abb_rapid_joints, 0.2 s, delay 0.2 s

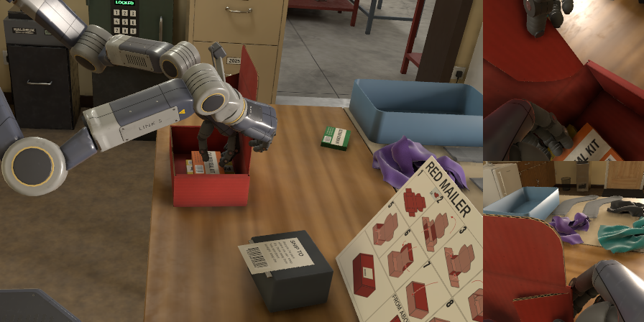R joints 28 48 -43 72 55 -60 26, 646 -96 172, 0 64 -77, 100 0 0, 1, tips 14 41 123, 21 57 125, 4 57 125, -12 49 120, -28 55 109. L joints 4 49 -55 66 22 -71 34, 585 -11 59, -11 2 -99, -97 21 11, 23, tips 15 -28 124, 21 -66 126, 4 -66 126, -12 -66 121, -28 -69 109. Torso joints 607. Base. Camera 447 -1111 675, 16 86 -49, 99 -13 9
T_ROB_R: MoveAbsJ [27.7,47.9,-43.1,71.7,54.6,-60.2,26.3], vmax, fine, tool0;
T_ROB_R: g_MoveTo 0.7;
T_ROB_R: Set_thumb [14.1,41.2,122.7];
T_ROB_R: Set_index [21.1,56.6,124.9];
T_ROB_R: Set_middle [4.2,57.1,124.7];
T_ROB_R: Set_ring [-12.0,48.7,119.6];
T_ROB_R: Set_little [-28.0,55.1,109.4];
T_ROB_L: MoveAbsJ [4.3,49.2,-55.0,66.1,22.1,-71.3,34.1], vmax, fine, tool0;
T_ROB_L: g_MoveTo 23.1;
T_ROB_L: Set_thumb [14.6,-28.0,124.1];
T_ROB_L: Set_index [21.4,-66.0,125.6];
T_ROB_L: Set_middle [4.0,-66.2,125.6];
T_ROB_L: Set_ring [-12.4,-65.7,121.2];
T_ROB_L: Set_little [-28.0,-68.5,109.4];
Set_torso [607.1];
Set_base [0.0,0.0,0.0];

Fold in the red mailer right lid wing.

T_ROB_R: MoveAbsJ [27.7,47.9,-43.2,71.9,55.5,-60.5,25.5], vmax, fine, tool0;
T_ROB_R: g_MoveTo 3.0;
T_ROB_R: Set_thumb [14.1,39.3,122.8];
T_ROB_R: Set_index [20.7,58.7,125.0];
T_ROB_R: Set_middle [5.0,59.3,124.9];
T_ROB_R: Set_ring [-12.0,50.7,119.7];
T_ROB_R: Set_little [-28.0,57.6,109.3];
T_ROB_L: MoveAbsJ [7.3,46.1,-55.4,76.2,20.1,-78.5,37.3], vmax, fine, tool0;
T_ROB_L: g_MoveTo 53.8;
T_ROB_L: Set_thumb [14.6,-16.0,124.1];
T_ROB_L: Set_index [22.0,-91.2,124.8];
T_ROB_L: Set_middle [3.9,-79.1,125.0];
T_ROB_L: Set_ring [-12.4,-78.7,121.2];
T_ROB_L: Set_little [-28.0,-80.5,109.4];
Set_base [-0.1,0.1,0.0];
